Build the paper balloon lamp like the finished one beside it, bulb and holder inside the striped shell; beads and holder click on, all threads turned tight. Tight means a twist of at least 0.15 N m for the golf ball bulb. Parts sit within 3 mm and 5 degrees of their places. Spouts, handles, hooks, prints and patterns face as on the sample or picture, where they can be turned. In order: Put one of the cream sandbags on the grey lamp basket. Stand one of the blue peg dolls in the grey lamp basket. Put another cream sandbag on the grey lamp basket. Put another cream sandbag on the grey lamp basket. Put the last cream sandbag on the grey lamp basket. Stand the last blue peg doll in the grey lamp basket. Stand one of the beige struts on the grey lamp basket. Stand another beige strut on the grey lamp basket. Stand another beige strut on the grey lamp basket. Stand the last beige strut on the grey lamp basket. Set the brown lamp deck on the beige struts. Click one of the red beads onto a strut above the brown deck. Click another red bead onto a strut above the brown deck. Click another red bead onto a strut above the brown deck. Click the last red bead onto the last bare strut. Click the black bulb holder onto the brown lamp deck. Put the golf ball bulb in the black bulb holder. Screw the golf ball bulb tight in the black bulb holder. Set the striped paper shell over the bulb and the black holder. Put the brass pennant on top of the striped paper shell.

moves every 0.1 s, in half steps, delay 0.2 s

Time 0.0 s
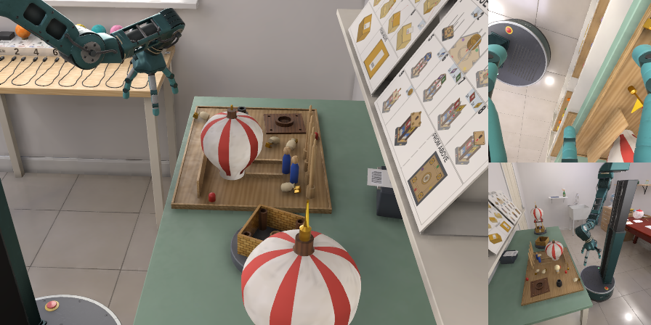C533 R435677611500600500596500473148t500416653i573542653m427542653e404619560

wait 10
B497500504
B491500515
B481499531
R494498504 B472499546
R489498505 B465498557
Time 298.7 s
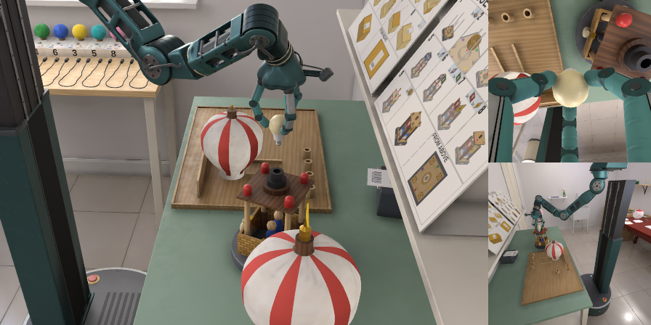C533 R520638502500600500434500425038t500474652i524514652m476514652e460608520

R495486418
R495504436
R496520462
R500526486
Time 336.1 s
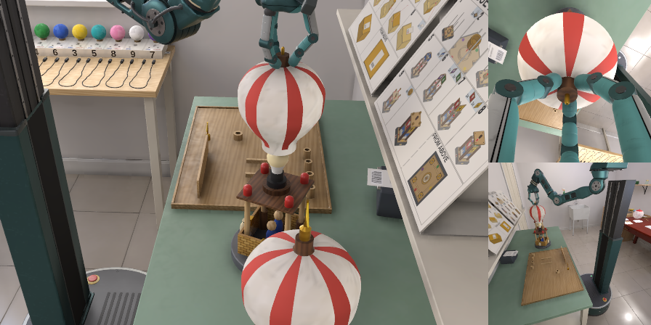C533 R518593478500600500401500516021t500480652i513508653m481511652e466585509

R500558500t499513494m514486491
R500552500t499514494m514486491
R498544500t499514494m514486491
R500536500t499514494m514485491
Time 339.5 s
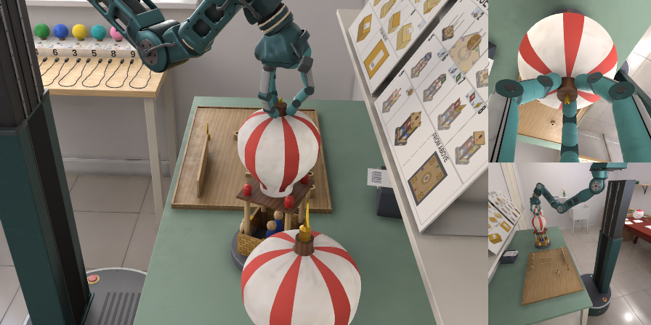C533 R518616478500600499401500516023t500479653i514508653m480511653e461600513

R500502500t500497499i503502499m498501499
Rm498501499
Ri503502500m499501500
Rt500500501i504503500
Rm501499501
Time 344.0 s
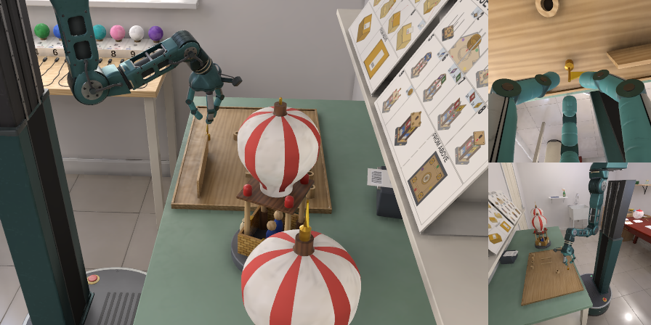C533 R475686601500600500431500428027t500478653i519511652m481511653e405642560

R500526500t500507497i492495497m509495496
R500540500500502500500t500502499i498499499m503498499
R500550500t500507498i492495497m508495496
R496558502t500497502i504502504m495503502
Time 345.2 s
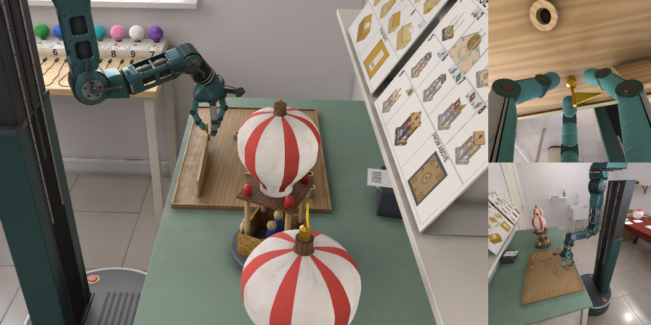C533 R478695601502600498429500429033t500478652i527515657m481511652e404642560

Ri495497497
hold
hold
hold
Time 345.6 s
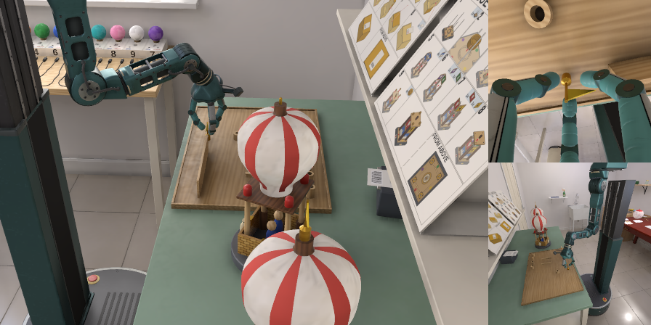C533 R477694599502600499429501429028t500478652i520511653m481511652e404642560

hold
hold
hold
Rt500498500i502501500m498501500
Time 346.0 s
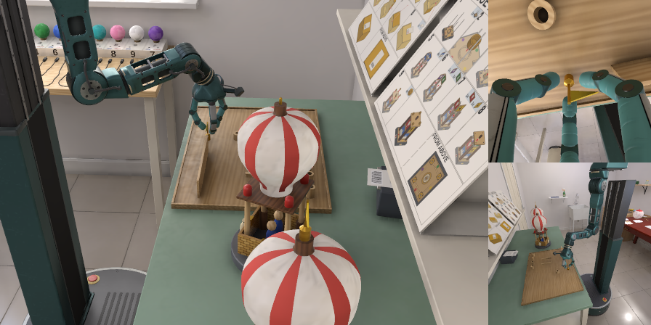C533 R477694600502600499429501429027t500478652i519511653m481511652e404642560

R500504504500498500500t500496500i504502500m496502500
R498508502500496500500
R494508500502494502500
R494508500502494502500
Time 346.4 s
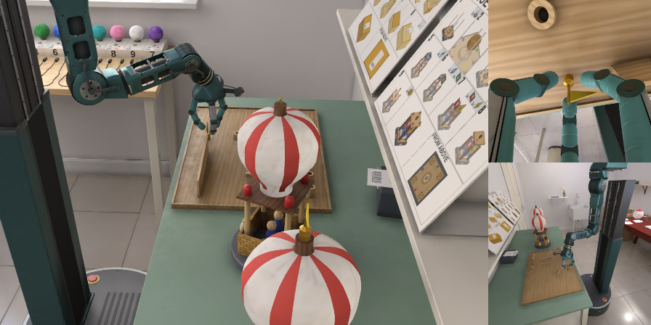C533 R477695600502600499430501428034t500474652i522513653m478512652e404642560

R496508500500496502500
R498510502500496502500
R498510502502494502500
R496508502502494500500
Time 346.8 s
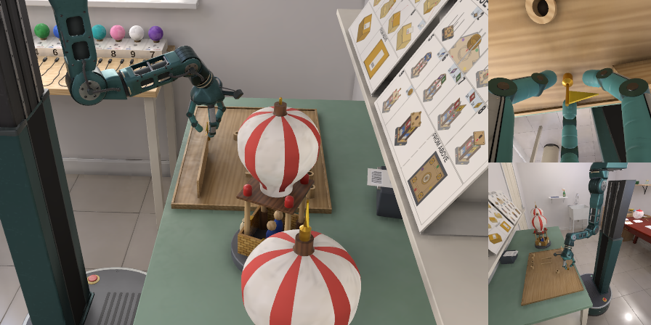C533 R476697600501600500433500426036t500474652i523513653m477513652e404642560

hold
hold
hold
R500510500500498502500t500502500i497498499m502499500
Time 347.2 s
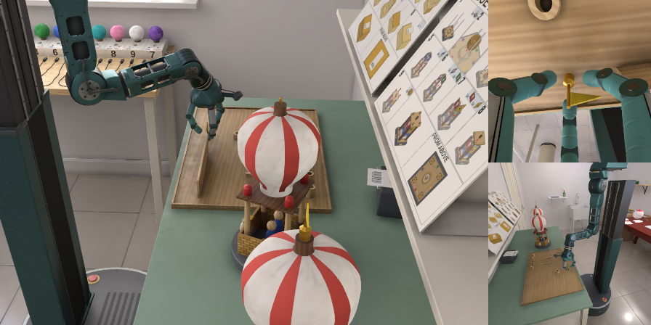C533 R475698600501600501435501424036t500474652i523513653m477513652e403642560

R498520502t500506498i492495497m507496497
R498520502t500505500i496498500m504498500
R498518502t500505499i494497498m506497498
R500510500t500499501i501501501m499501501
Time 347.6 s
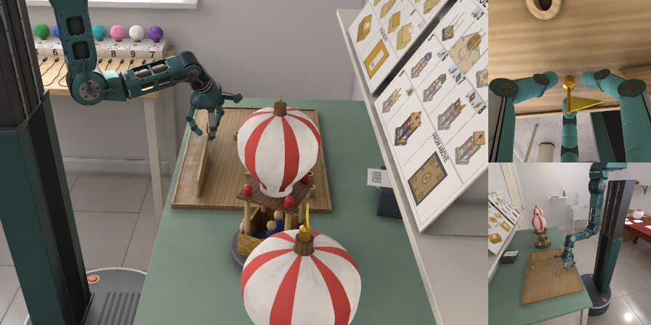C533 R475701601500600500436500423025t500478651i518510651m482511651e404642560

Rt500503499i496498499m503498499
R500500500t500508497i490494496m510494496
Rt500501500i499500500m500500501
Rt500504499i495497498m505497498
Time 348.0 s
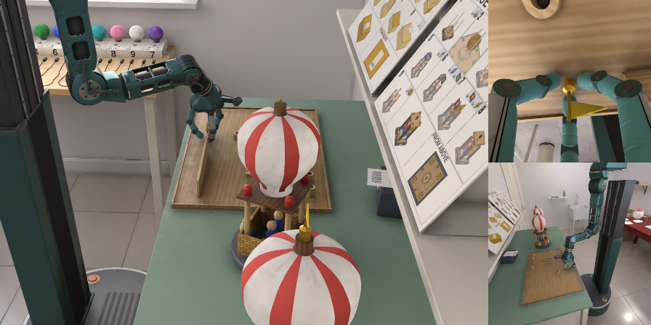C533 R475702601500600501436500423022t500480652i516509651m483510651e404642560

Rt500498501i502501501m498501501
Rt500505498i493496497m507496497
Rt500510495i487493493m513493493
Ri486492492m514492492
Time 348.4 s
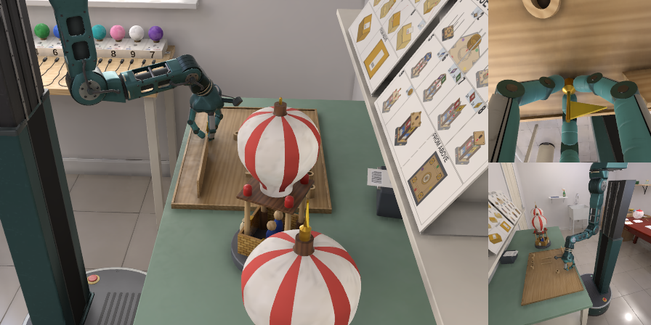C533 R475702601500600501436500423013t500484651i512507650m487507650e404642560

Rt500509496
Rt500509496
Ri487492492
Rt500510495m513493492
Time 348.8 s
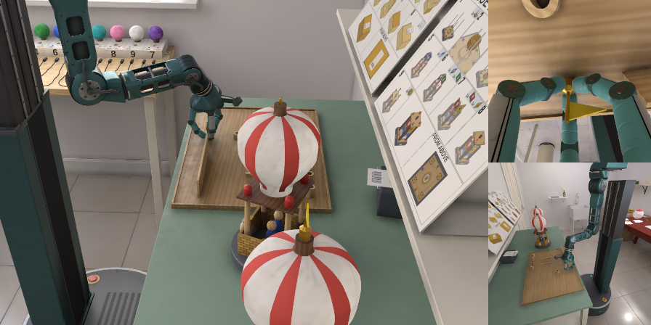C533 R475702601500600501436500423009t500486650i510506649m489506649e404642560

hold
R500496500
R500480500
R502460496
R508440478
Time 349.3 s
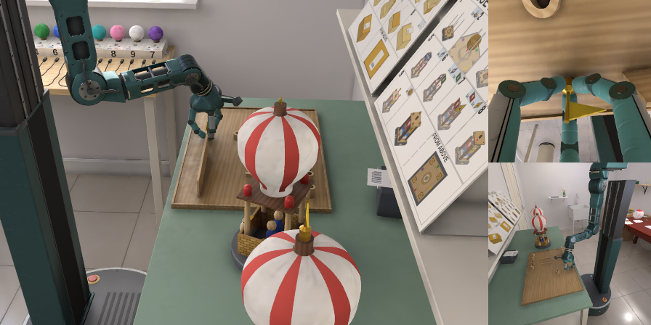C533 R475701601500600501436500423009t500486650i510506649m489506649e403642560

R516426456500502500500
R523422434500504500500
R527426422500506500500
R531432416500506502500
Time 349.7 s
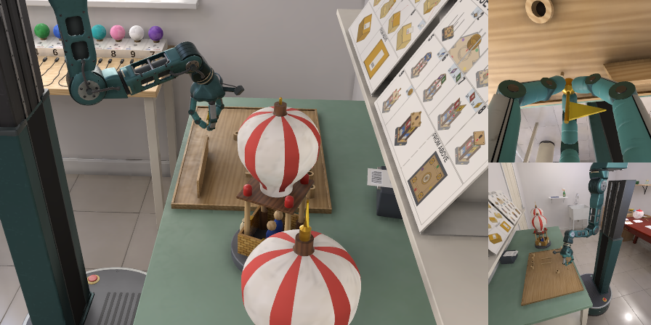C533 R477690596500600501435501424009t500486650i510506649m489506649e404642560

R533434414500506500500
R533434412500506498500
R531434412502506498500
R531434412504506496500
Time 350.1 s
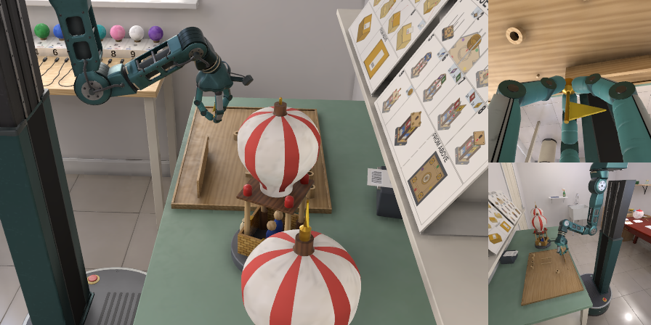C533 R483674578501600502432502427009t500486650i510506649m489506649e410642560

R529434414506508492500
R529434412506508490500
R529434412506508490500
R531434412506508488500
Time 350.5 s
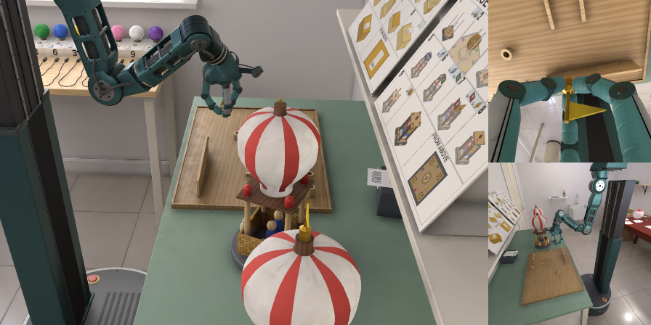C533 R490660559505600505428507431009t500486650i510506649m489506649e421640556

R531436414506508488500
R531436414504508490500
R531434414502510490500
R531434414500510490500
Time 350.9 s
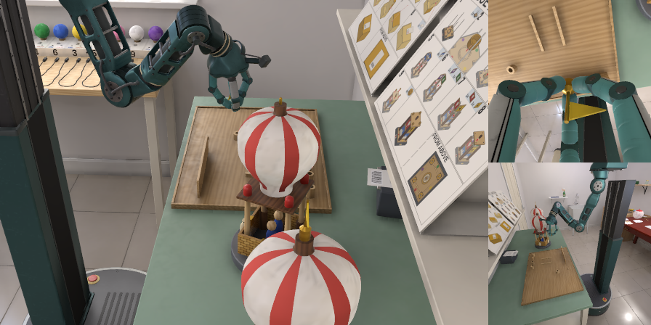C533 R497644538515598510425518436009t500486650i510506649m489506649e434634542

R529434414500508492500
R529434414498508496500
R531434414498508498500
R531434414498508500500
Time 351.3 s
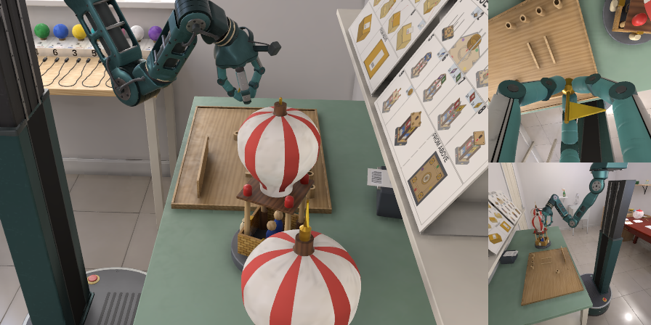C533 R504629519522597510423524441009t500486650i510506649m489506649e444625528

R531434414498506500500
R531434416496506504500
R531434416496506508500
R531440418496504514500
